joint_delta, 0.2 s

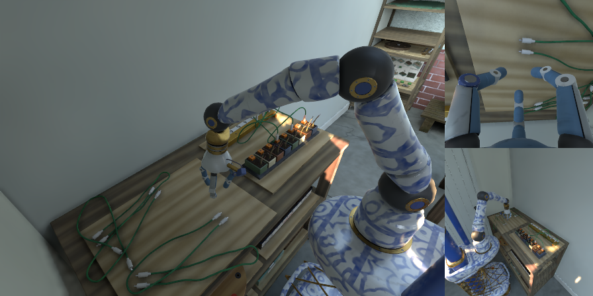R joints -40 28 -16 97 14 54 -47, 485 238 962, 1 8 -100, 45 89 8, 49, tips 0 -32 147, 28 16 147, -28 16 147. Torso joints 521. Base. Camera 99 584 1537, 55 -55 -63, -72 -69 -3

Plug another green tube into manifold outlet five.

R508526548527496440392501t500500500i501501500m500500500
